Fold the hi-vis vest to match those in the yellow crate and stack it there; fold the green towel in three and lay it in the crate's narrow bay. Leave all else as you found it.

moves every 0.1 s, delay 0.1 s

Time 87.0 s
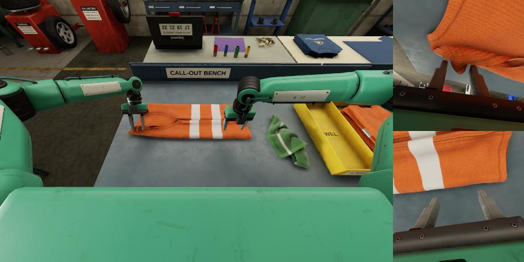C557 R545629337499600501600501505070e631551309 L427642343500578438599507509040e374562310 E500556

L500495501503500499500
L500496500502500499500
hold
hold
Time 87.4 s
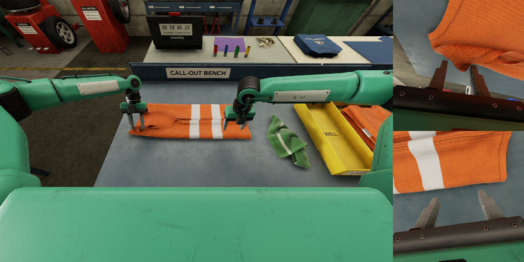C557 R545629337499600501600501505070e631551309 L427640344500581441599506508040e373561309 E500556

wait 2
L500498498502500500500
L500496497505501500500
L500495495507501500500
L501495494509501499500
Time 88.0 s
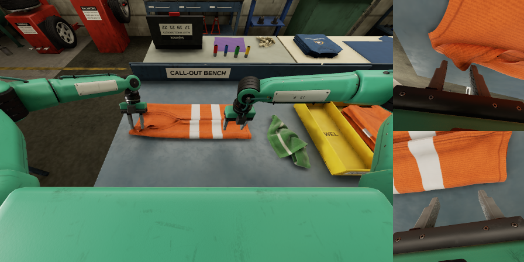C557 R545629337499600501600501505070e631551309 L427639343500583444600506508040e371560308 E500556

L500495493510502499500
L501495492511502499469e488492488
L501497490512502499500e487493487
L501499488512501499500e487496485
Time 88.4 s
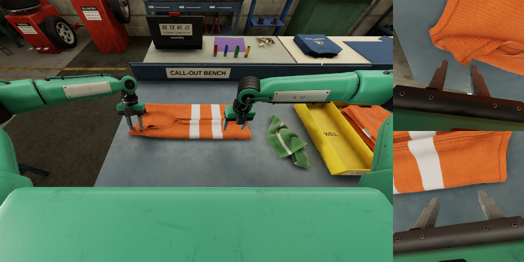C557 R545629337499600501600501505070e631551309 L427638341500590456600504506030e366557302 E500556

L502501487512501500500e487499485
L503503486512502500500e488499485
L504504487512502499500e489499486
L503505491511502499500
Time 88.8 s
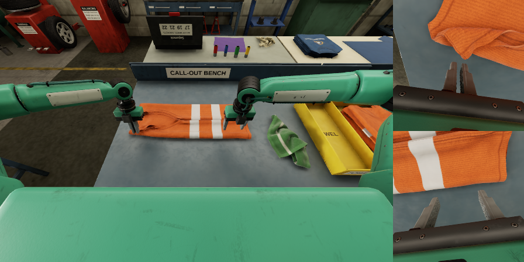C557 R545629337499600501600501505070e631551309 L428638336499596473600502505007e360555295 E500556

L502509496510502500500
L500513500509503500500
L500511503507503499500
L500507506504502500500
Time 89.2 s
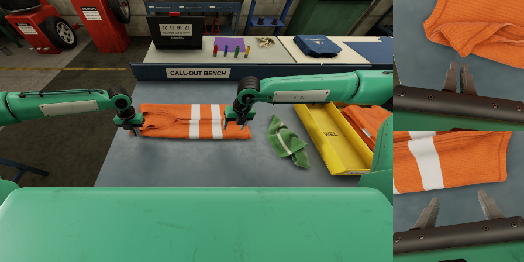C557 R545629337499600501600501505070e631551309 L429642334499599487600501501007e357557291 E500556

L500503510502500500500
L500500514501500500500
L499499516
L499499516
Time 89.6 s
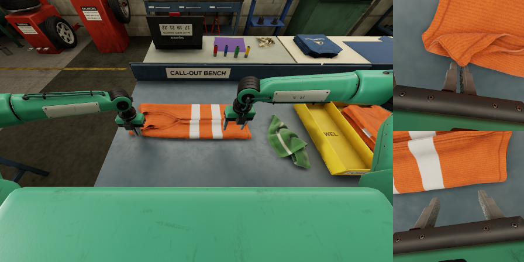C557 R545629337499600501600501505070e631551309 L429644338500600491600500500007e358558292 E500556

L499499516
L500499515
L500500515
L499500514e507498510
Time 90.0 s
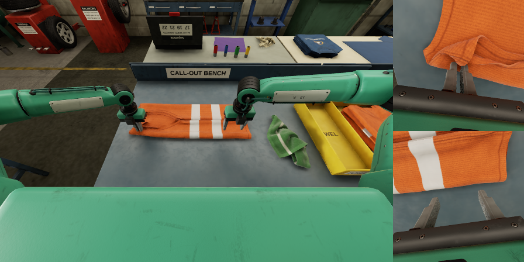C557 R545629337499600501600501505070e631551309 L428644345500600491600500500007e360558295 E500556

L498499513
L499499511
L499499509
L499500506
